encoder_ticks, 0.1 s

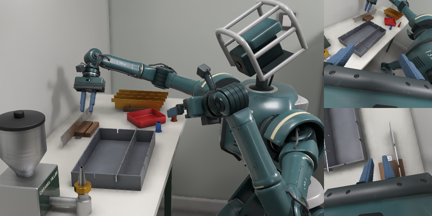R joints 86 76 -65 74 -66 92 -56, 487 -457 115, 30 50 -81, 86 -52 -1, 22. L joints 70 48 -16 112 -54 89 -17, 349 146 294, 1 -90 -45, -100 1 -5, 110. Torso joints 266. Base. Camera 865 1154 713, -37 -86 -34, -92 39 1
3028,2909,1310,2888,1297,3093,1412,22,2848,2590,1863,3318,1433,3058,1854,110,266,0,0,2048

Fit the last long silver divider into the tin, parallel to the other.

3024,2871,1312,2735,1271,3121,1304,22,2848,2590,1863,3318,1433,3059,1854,110,266,0,0,2048
